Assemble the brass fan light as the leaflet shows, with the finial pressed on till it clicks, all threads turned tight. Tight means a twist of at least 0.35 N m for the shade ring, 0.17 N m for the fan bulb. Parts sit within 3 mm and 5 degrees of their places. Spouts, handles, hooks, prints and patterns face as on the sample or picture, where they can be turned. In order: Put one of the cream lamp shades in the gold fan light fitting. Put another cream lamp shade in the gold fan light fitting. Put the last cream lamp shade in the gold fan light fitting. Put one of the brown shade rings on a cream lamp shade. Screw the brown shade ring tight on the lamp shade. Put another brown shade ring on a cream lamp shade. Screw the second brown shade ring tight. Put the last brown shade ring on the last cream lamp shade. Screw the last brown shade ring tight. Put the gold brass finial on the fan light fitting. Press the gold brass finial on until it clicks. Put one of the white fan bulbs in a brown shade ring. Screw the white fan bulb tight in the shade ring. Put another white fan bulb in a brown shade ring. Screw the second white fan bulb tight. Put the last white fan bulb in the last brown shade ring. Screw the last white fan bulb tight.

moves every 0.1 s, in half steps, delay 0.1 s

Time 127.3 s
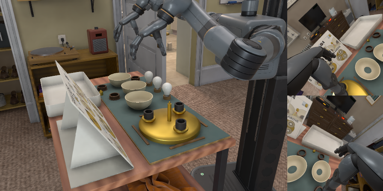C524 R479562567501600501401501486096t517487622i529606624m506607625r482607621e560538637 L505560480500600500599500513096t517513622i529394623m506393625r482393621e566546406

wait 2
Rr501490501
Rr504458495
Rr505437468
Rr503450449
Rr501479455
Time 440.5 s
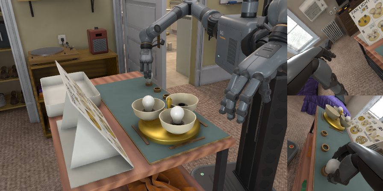C524 R504611566500600500488500401041t516516624i526575625m506574625r487540567e570530639 L557560368500600500588500548096t517513622i529394623m506393625r482393621e639574399

Rt501508499i500499499m500499498r500500499
Rt502516497i500496499m500496498r500500497
Rt501519496i499492498m500493498
R500498500t501517497r500500497
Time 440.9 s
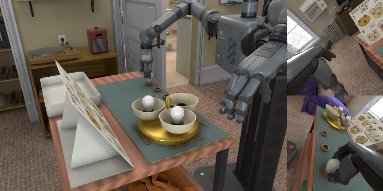C524 R504611566500600500488500401040t517519623i526576625m506575624r487540564e570530639 L557559368500600500588500548096t517513622i529394623m506393625r482393621e639574399

R500482500t501518497i499489499m500490498r500500497
R501462496i499489499r500500497
R510454471500490500500r500500497
R520456439500478500500e474486487
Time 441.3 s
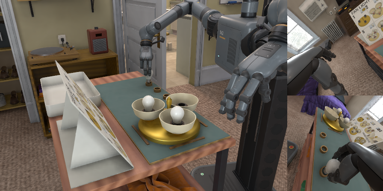C524 R505605564500600500490500400040t516518624i526574625m506574624r487540561e571529639 L557559369500600500588500548096t517513622i529394623m506393625r482393621e639574399

R529464414500468500500i499491498m500492498r500501497
R531470404500464500500
R531478404500462500500
R530480408500462500500r500501499
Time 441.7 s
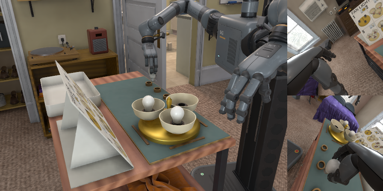C524 R511598545499600501516501401040t516518624i526574625m506574624r487541558e559527633 L557560368500600500588500548096t517513622i529394623m506393625r482393621e639574399

R529482412498462498500e432494452
R529482414498462498500e433492446
R527482416500462500500e434496440
R526482418500462500500e437498437
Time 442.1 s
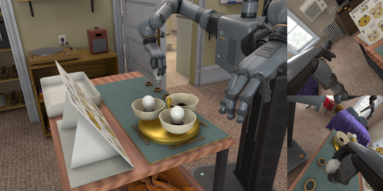C524 R517594526500600501543501410040t516518624i526574625m506574624r487542557e545526621 L557559368500600500588500548096t517513622i529394623m506393625r482393621e639574399

R528482418498462500500e442498432
R528482418498462500500
R526484419500462500500
R526484418500462500500
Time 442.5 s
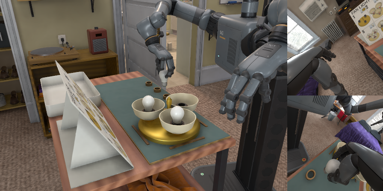C524 R523591509500600501567500426040t516518624i526574625m506574624r487542557e532526605 L557560368500600500588500548096t517513622i529394623m506393625r482393621e639574399

R529482416498462500500e459504408
R529482414498464500500e466502404
R530484410500464502500e472506395
R533488407500462500500e479512388
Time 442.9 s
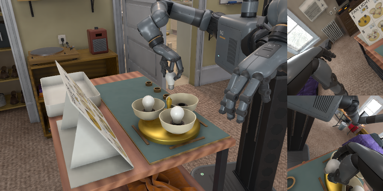C524 R529587490500600500585500447040t516518624i526574625m506574624r487542557e525527584 L557559368500600500588500548096t517513622i529394623m506393625r482393621e639574399

R530496408498464500500e488514386
R529508412498468500500e497518391
R523522435500476500500
R513532464500484502500
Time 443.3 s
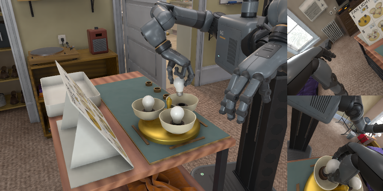C524 R535588472500600501595500469040t516518624i526574625m506574624r487542557e523531562 L557560368500600500588500548096t517513622i529394623m506393625r482393621e639574399

R505524487498492502500
R500510498
R500500502500500500500
hold
